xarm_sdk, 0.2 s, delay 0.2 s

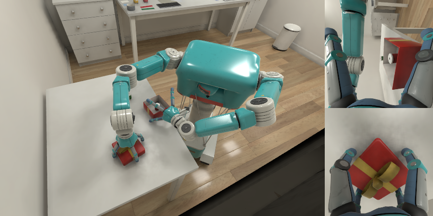R 634 -275 761, -1 -1 -100, 55 83 -2, 124, tips 0 -68 123, 69 0 123, 0 69 123, -69 0 123. L 392 -225 819, -56 -81 -14, -53 49 -70, 126, tips 0 96 106, 97 0 108, 0 -97 108, -98 0 107. Camera 903 -53 1432, -62 -19 -77, -35 94 5
right.set_servo_cartesian([634.4, -275.1, 761.4, -179.1, -0.1, 146.4])
right.set_gripper_position(834)
right.move_thumb(0.0, -68.4, 123.0)
right.move_index(68.7, 0.0, 123.0)
right.move_middle(0.0, 68.7, 123.2)
right.move_ring(-68.7, 0.0, 122.9)
left.set_servo_cartesian([391.7, -224.8, 819.5, -101.4, -44.8, 153.3])
left.set_gripper_position(850)
left.move_thumb(0.0, 96.1, 106.5)
left.move_index(97.1, 0.0, 107.8)
left.move_middle(0.0, -97.0, 107.8)
left.move_ring(-97.6, 0.0, 107.2)

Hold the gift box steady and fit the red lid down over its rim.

right.set_servo_cartesian([634.5, -275.3, 761.6, -179.1, -0.1, 146.4])
right.set_gripper_position(812)
right.move_thumb(0.0, -65.4, 123.0)
right.move_index(65.7, 0.0, 123.0)
right.move_middle(0.0, 66.7, 123.2)
right.move_ring(-65.7, 0.0, 123.0)
left.set_servo_cartesian([391.7, -224.7, 819.5, -101.4, -44.8, 153.3])
left.move_thumb(0.0, 92.7, 108.8)
left.move_index(94.8, 0.0, 109.1)
left.move_middle(0.0, -94.7, 109.1)
left.move_ring(-93.5, 0.0, 109.2)
